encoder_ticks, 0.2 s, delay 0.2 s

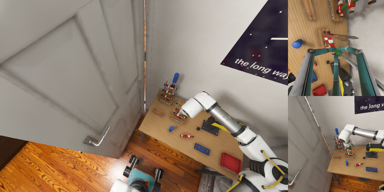R joints 120 39 -98 101 -100 83 -74, 656 -119 188, 43 -8 -90, 64 -67 36, 12, tips 0 -11 199, 12 7 201, -11 7 200. Torso joints 201. Base. Camera 214 21 984, 46 21 -86, 40 -91 -1
3413,2491,937,3200,910,2998,1207,12,0,-11,199,12,7,201,-11,7,200,201,0,0,2048

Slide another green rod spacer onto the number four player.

3404,2492,933,3204,900,2990,1212,0,0,-4,198,2,0,197,-2,1,198,201,0,0,2048
